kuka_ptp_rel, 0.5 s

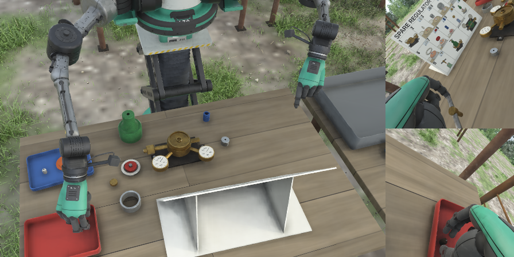R joints 101 45 -114 50 87 -41 32, 701 -440 32, 0 0 -100, 95 -32 0, 19, tips 15 30 124, 24 64 126, 7 64 125, -10 40 66, -21 40 59. L joints 71 77 -55 110 91 -63 -5, 505 288 142, -1 0 -100, -82 58 1, 43, tips 15 -8 125, 15 -85 125, 6 -45 63, -10 -43 56, -22 -42 51. Torso joints 230. Base. Camera 1217 -322 982, -61 21 -76, 29 96 4

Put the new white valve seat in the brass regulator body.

R: PTP_REL {A1 11.36, A2 15.73, A3 0.59, A4 17.64, A5 0.39, A6 -6.27, A7 -9.76}
R: GRIP(20.9)
R: SET_little({little_x 0.6, little_y -0.5, little_z 1.1})
L: PTP_REL {A1 0.01, A2 -0.08, A3 -0.03, A4 0.02, A5 -0.11, A6 -0.03, A7 0.10}
L: GRIP(27.5)
